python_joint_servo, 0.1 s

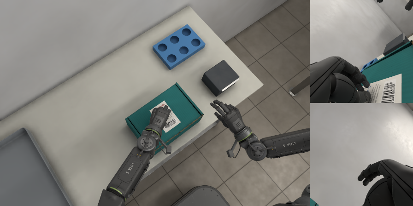R joints 14 69 -64 131 -68 -67 111, 456 -237 206, 88 0 -47, 47 4 88, 52, tips 12 7 104, 20 71 105, 5 71 105, -8 34 55, -18 32 50. L joints 73 21 -105 82 -7 -7 86, 568 -93 126, 26 -43 -87, -45 74 -50, 4, tips 12 -31 105, 20 -48 105, 5 -48 105, -8 -34 56, -18 -33 50. Torso joints 861. Base. Camera 349 131 1139, 26 -20 -94, -59 -80 1
right.servo_j([0.252, 1.202, -1.113, 2.284, -1.179, -1.171, 1.946])
right.gripper.move(0.052)
right.move_thumb(0.012, 0.007, 0.104)
right.move_index(0.020, 0.071, 0.105)
right.move_middle(0.005, 0.071, 0.105)
right.move_ring(-0.008, 0.034, 0.055)
right.move_little(-0.018, 0.032, 0.050)
left.servo_j([1.279, 0.362, -1.831, 1.426, -0.119, -0.114, 1.500])
left.gripper.move(0.004)
left.move_thumb(0.012, -0.031, 0.105)
left.move_index(0.020, -0.048, 0.105)
left.move_middle(0.005, -0.048, 0.105)
left.move_ring(-0.008, -0.034, 0.056)
left.move_little(-0.018, -0.033, 0.050)
torso.move(0.861)
base.move(0.000, 0.000, 0.000)

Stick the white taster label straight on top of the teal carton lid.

right.servo_j([0.250, 1.202, -1.113, 2.285, -1.181, -1.175, 1.945])
right.gripper.move(0.053)
right.move_thumb(0.012, 0.006, 0.104)
right.move_index(0.020, 0.072, 0.105)
right.move_middle(0.005, 0.072, 0.105)
right.move_ring(-0.009, 0.034, 0.055)
right.move_little(-0.018, 0.032, 0.049)
left.servo_j([1.303, 0.389, -1.847, 1.510, -0.105, -0.166, 1.500])
left.move_thumb(0.012, -0.030, 0.105)
left.move_middle(0.005, -0.048, 0.106)
